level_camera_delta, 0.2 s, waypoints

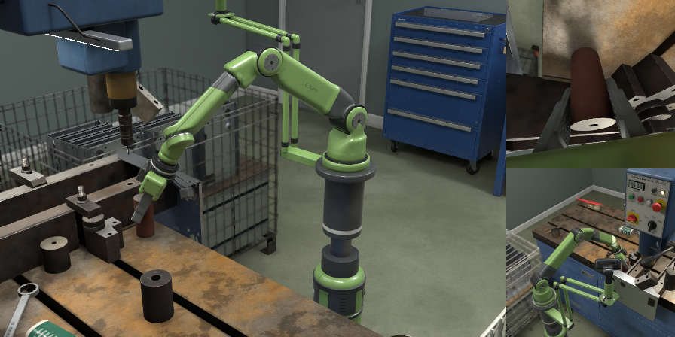R -282 681 1291, -47 88 6, -13 0 -99, 44. Camera 736, 0 40 92, 100 1 0

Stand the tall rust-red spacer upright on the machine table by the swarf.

R497504503500500500489
